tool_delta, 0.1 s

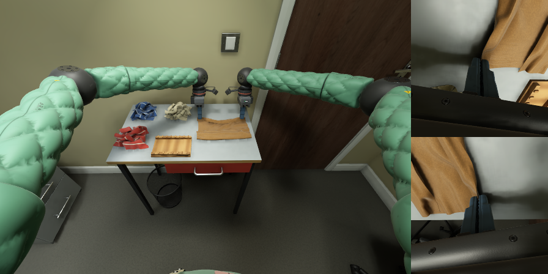R 199 596 721, 1 97 -26, 0 26 97, 2. L -32 596 720, 0 96 -26, 1 -26 -96, 2. Base. Head 0 46. Camera 1421, 0 73 69, 100 0 0

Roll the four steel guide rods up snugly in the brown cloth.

R499500499500501500512 L500500499500500501512 B500500500
